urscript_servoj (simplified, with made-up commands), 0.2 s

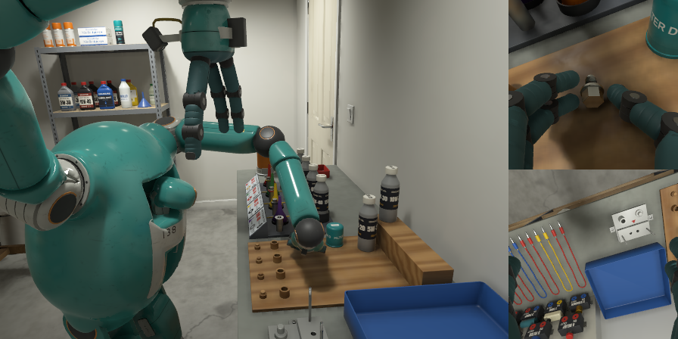R joints -14 147 44 71 -40 109 110, 388 -327 493, 0 0 -100, 0 100 0, 126, tips 0 -75 146, 12 74 147, -12 74 147. L joints 100 22 -116 72 -88 101 58, 465 209 34, -9 79 -61, 97 -6 -23, 24, tips 0 21 146, 12 -20 147, -12 -20 147. Torso joints 478. Base. Camera 534 -736 572, -22 93 -29, 98 22 -4
right: servoj([-0.2432, 2.5722, 0.7742, 1.2317, -0.7016, 1.8952, 1.9181])
right: rq_move(0)
right: set_thumb([0.000, -0.075, 0.146])
right: set_index([0.012, 0.074, 0.147])
right: set_middle([-0.012, 0.074, 0.147])
left: servoj([1.7384, 0.3779, -2.0197, 1.2523, -1.5440, 1.7624, 1.0110])
left: rq_move(206)
left: set_thumb([0.000, 0.021, 0.146])
left: set_index([0.012, -0.020, 0.147])
left: set_middle([-0.012, -0.020, 0.147])
set_torso([0.478])
set_base([0.000, 0.000, 0.0000])

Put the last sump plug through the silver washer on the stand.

left: rq_move(208)
left: set_index([0.012, -0.020, 0.146])
left: set_middle([-0.012, -0.019, 0.147])
set_base([0.000, 0.000, -0.0002])
